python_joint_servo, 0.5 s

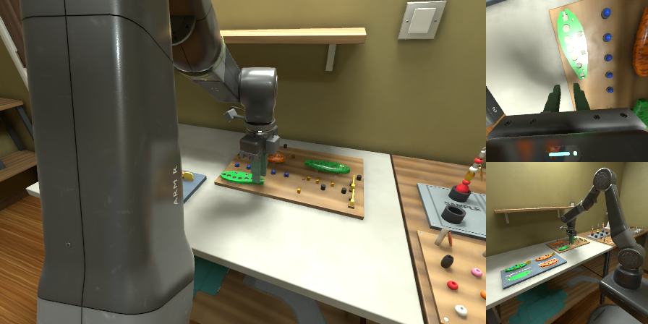R joints -12 32 86 0 62 -69, 544 41 70, 0 1 -100, 99 -16 0, 24. Torso joints 338. Base. Camera 67 -121 421, 78 34 -53, 38 -93 -3
arm.servo_j([-0.215, 0.563, 1.501, 0.007, 1.075, -1.202])
arm.gripper.move(0.024)
torso.move(0.338)
base.move(0.000, 0.000, 0.000)

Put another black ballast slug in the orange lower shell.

arm.servo_j([0.052, 0.697, 1.296, -0.003, 1.146, -1.501])
